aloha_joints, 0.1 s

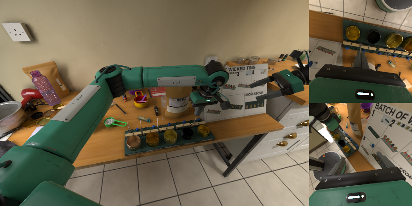R joints -60 135 53 72 164 -69 98, 697 -265 232, 3 77 -64, 100 -4 0, 100. L joints 94 10 -86 88 -94 98 -73, 593 -41 133, 12 7 -99, -50 87 0, 1. Torso joints 463. Base. Head 18 38. Camera 138 25 517, 75 24 -62, 31 -95 0
[1.648, 0.178, -1.493, 1.530, -1.637, 1.708, -1.280, 0.01, -1.054, 2.353, 0.922, 1.255, 2.869, -1.210, 1.709, 0.91, 0.463, 0.000, 0.000, 0.000, 0.313, 0.662]

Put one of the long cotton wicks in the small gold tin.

[1.638, 0.077, -1.505, 1.459, -1.650, 1.692, -1.250, 0.00, -1.053, 2.353, 0.922, 1.256, 2.869, -1.210, 1.710, 0.91, 0.463, 0.000, 0.000, 0.000, 0.311, 0.663]
